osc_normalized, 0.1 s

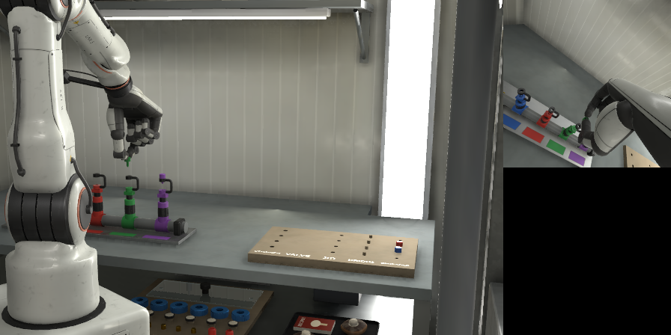R 445 341 184, 0 0 -100, 87 49 0, 0, tips 24 51 155, 26 80 157, 9 64 89, -15 61 79, -31 59 72. Base. Camera -445 -993 472, 69 70 -19, 71 -70 1

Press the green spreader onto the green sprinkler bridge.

[0.001, -0.005, -0.002, 0.000, 0.000, 0.000, 0.99, 0.000, 0.000, 0.000, 0.000, 0.000, 0.000, 0.000, 0.000, 0.000, 0.000, 0.000, 0.000, 0.000, 0.000, 0.000, 0.000, 0.000, 0.000]
